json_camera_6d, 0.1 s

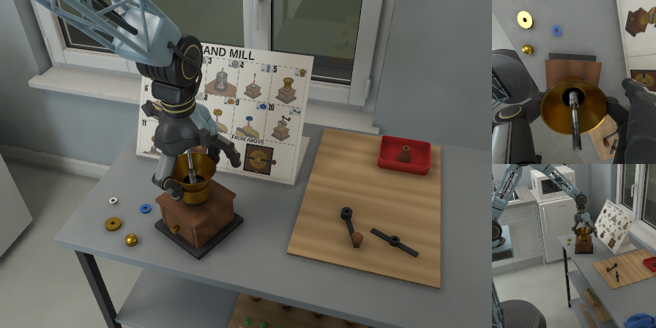R -106 30 926, 6 72 69, 66 -55 52, 60, tips 0 -45 175, 30 94 177, 0 38 171, -30 94 176. Base. Camera 769, -3 -75 -66
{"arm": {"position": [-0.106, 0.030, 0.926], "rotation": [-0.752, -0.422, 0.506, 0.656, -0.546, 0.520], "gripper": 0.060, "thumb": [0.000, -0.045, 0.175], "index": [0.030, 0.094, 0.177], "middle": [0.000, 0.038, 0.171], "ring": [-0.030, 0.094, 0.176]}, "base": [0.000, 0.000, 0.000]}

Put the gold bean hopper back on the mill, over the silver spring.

{"arm": {"position": [-0.106, 0.034, 0.930], "rotation": [-0.752, -0.423, 0.506, 0.657, -0.547, 0.520], "gripper": 0.045, "thumb": [0.000, -0.038, 0.174], "index": [0.030, 0.094, 0.177], "middle": [0.000, 0.028, 0.168], "ring": [-0.030, 0.094, 0.177]}, "base": [0.000, 0.000, 0.000]}
